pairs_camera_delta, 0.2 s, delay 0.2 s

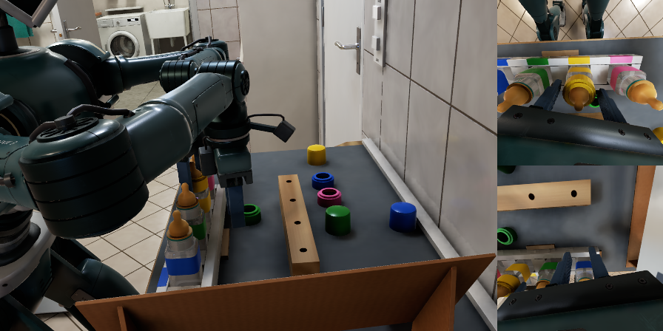R -20 75 715, 8 92 39, 17 37 -91, 33. L -107 31 905, 8 92 38, 26 -39 88, 68. Base. Camera 509, -8 -92 -39

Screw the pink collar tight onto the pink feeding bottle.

R: position x=+0 y=+0 z=+0 | L: position x=-1 y=-24 z=-10 rotation rx=-0.3 ry=-3.7 rz=-1.6 | base forward=+0 left=+0 turn_left=+0.0
